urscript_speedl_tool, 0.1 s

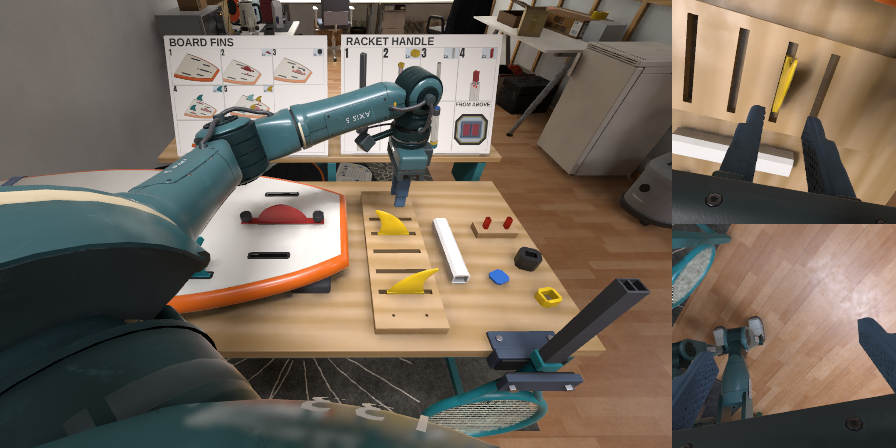R 572 180 -39, 0 100 0, 78 0 -63, 110. L 129 373 488, 0 100 0, -4 0 100, 30. Base. Head 39 43. Camera 507, 0 68 73, 100 0 0

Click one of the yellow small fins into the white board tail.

speedl(in_tool([0.000, 0.000, 0.000, 0.00, 0.00, 0.00]), a=5) # right
rq_move(0) # right
speedl(in_tool([-0.013, -0.001, 0.042, 0.00, 0.04, 0.06]), a=5) # left
rq_move(185) # left
set_base([0.000, 0.000, 0.00])
set_head([0.00, 0.00])
